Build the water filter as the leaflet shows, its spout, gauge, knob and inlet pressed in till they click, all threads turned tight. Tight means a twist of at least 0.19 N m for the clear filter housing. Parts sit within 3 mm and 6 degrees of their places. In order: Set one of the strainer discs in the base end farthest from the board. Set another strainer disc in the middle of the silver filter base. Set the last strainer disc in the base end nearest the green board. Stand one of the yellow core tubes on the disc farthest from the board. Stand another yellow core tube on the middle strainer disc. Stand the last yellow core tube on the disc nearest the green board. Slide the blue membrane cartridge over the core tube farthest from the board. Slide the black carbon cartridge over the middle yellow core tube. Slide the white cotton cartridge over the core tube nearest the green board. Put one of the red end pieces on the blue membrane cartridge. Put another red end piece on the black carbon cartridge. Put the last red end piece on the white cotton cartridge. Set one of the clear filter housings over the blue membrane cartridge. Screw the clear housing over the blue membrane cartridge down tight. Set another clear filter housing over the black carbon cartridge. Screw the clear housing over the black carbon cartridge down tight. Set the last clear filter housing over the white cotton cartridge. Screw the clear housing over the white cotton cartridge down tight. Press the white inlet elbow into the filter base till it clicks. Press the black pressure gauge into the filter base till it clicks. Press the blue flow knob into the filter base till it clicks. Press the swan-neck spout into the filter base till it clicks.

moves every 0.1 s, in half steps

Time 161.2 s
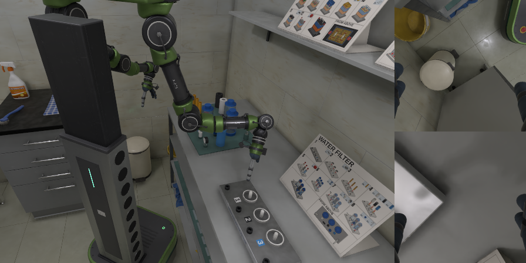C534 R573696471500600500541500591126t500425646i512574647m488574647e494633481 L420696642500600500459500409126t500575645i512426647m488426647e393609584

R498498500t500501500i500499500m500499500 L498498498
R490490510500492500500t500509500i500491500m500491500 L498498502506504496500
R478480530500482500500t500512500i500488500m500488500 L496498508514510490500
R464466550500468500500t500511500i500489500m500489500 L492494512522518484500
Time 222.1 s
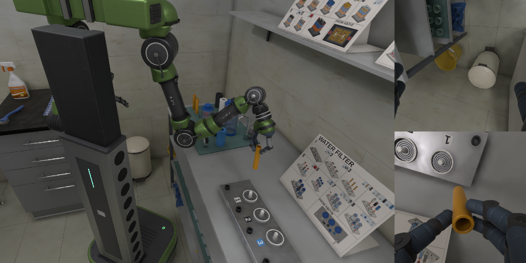C534 R571654451499600501440499580013t500485644i512515646m488515646e493650475 L381678577532590530408537486126t500575645i512426647m488426647e353644484

R527524312498548498500
R525524312498546500500
R525524314498546500500
R523524314498546500500
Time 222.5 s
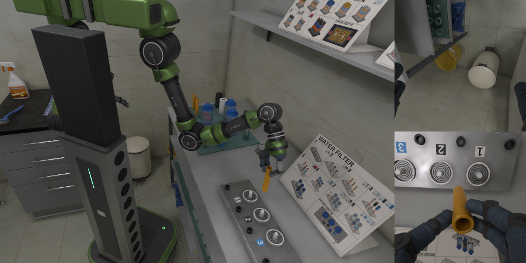C534 R576658423499600501462499592013t500485644i512515646m488515646e500646465 L381678577532590530408537486126t500575645i512426647m488426647e353644484

R523524316498546500500
R519526326496542500500
R514530344496538498500
R508540386498528498500
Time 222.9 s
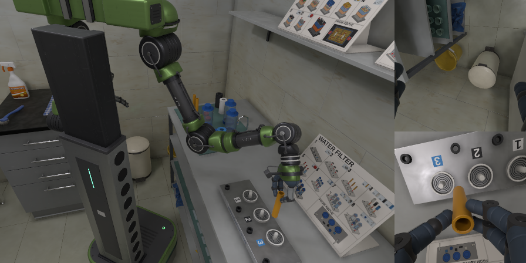C534 R579662395499600501484499599013t500485644i512515646m488515646e509640453 L381678577532590530408537486126t500575645i512426647m488426647e354644484

R504548430498518498500
R500540466
hold
hold
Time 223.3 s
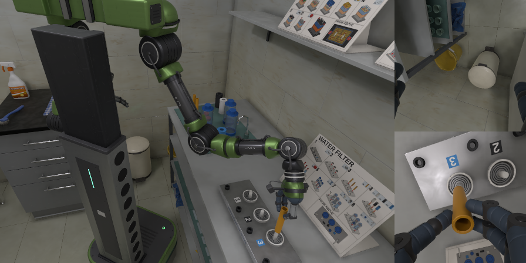C534 R580668387500600501492499600013t500485644i512515646m488515646e510638450 L381678577532590530408537486126t500575645i512426647m488426647e354644484

hold
hold
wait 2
R498500502
R498500504
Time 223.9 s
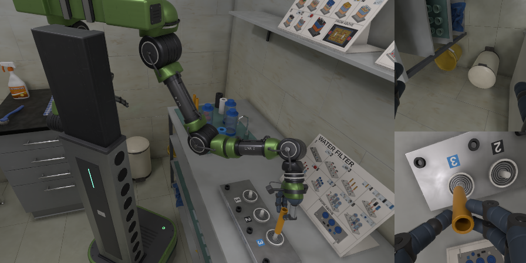C534 R580669386500600500492500600013t500485644i512515646m488515646e510638450 L381678577532590530408537486126t500575645i512426647m488426647e354644484

hold
R498498504
hold
hold
hold
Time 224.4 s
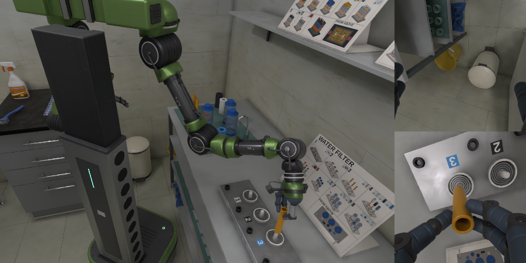C534 R580669387500600500492500600013t500485644i512515646m488515646e510638450 L381678577532590530408537486126t500575645i512426647m488426647e354644484

R498502498506500502500
R500508496510500502500
R500512496
R500516498
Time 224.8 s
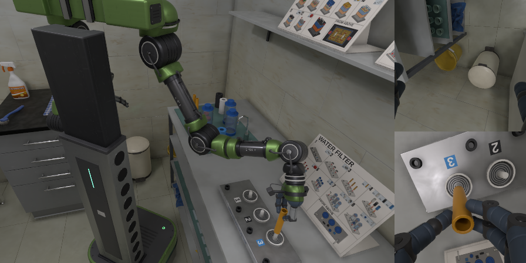C534 R580671386499600504492496600013t500485644i512515646m488515646e511637449 L381678577532590530408537486126t500575645i512426647m488426647e354644484

R498514500
R498512500
R498510500t500509497m500490496
R498510502
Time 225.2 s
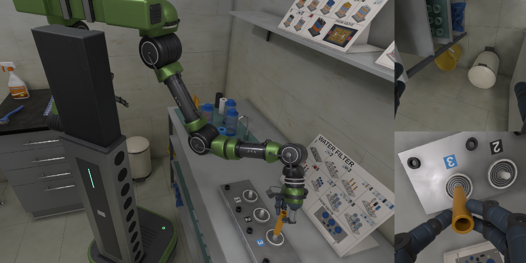C534 R580673386499600505492495600013t500485644i512515646m488515646e510637449 L381678577532590530408537486126t500575645i512426647m488426647e354644484

R498518502
R498526502
R498530500
R498530500
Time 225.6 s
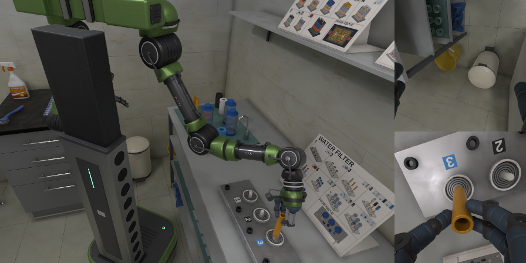C534 R580677386499600505492495600013t500484645i512515646m488514646e510638449 L381678577532590530408537486126t500575645i512426647m488426647e354644484

R498526500
R498522502
hold
hold
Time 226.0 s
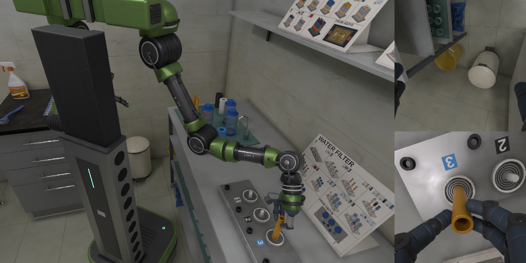C534 R580681386499600505492495600013t500484645i512515646m488514646e509638449 L381678577532590530408537486126t500575645i512426647m488426647e354644484

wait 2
Rt500508497i500493497m500493497
Rt500503499i500498499m500497499
Rt500499500i500501500m500501500
R498492500t500498500i500502500m500502500
R498462500t500497500i500503500m500503500
